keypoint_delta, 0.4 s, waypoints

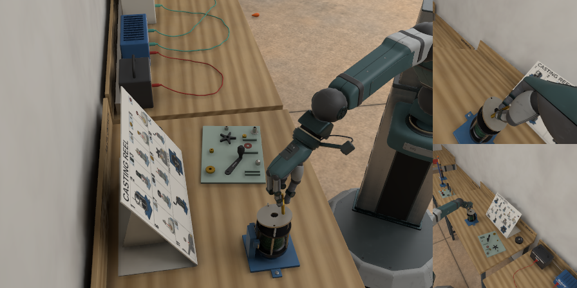R 154 785 695, 1 97 -23, -91 -8 -42, 0, tips 15 37 125, 16 55 126, 7 44 67. Base. Camera 969, 0 66 75, 100 0 0

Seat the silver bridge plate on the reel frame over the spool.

R505497495496502506497502505t502510497i502490496m500500498 B500500500
